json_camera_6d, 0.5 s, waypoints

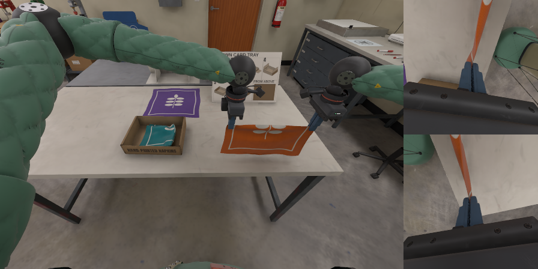R 422 -29 596, 0 70 71, 3 -71 70, 2. L 113 -36 603, 1 70 71, -3 71 -70, 2. Base. Head 0 45. Camera 589, 0 -70 -71
{"right": {"position": [0.422, -0.029, 0.596], "rotation": [-0.999, -0.022, 0.023, 0.032, -0.710, 0.703], "gripper": 0.002}, "left": {"position": [0.113, -0.036, 0.603], "rotation": [0.999, 0.019, -0.026, -0.032, 0.713, -0.701], "gripper": 0.002}, "base": [0.000, 0.000, 0.000], "head": [-0.001, 0.784]}

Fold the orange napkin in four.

{"right": {"position": [0.422, -0.029, 0.596], "rotation": [-1.000, -0.021, 0.023, 0.031, -0.710, 0.704], "gripper": 0.001}, "left": {"position": [0.113, -0.036, 0.603], "rotation": [0.999, 0.019, -0.026, -0.031, 0.712, -0.701], "gripper": 0.002}, "base": [0.000, 0.000, 0.000], "head": [-0.002, 0.782]}
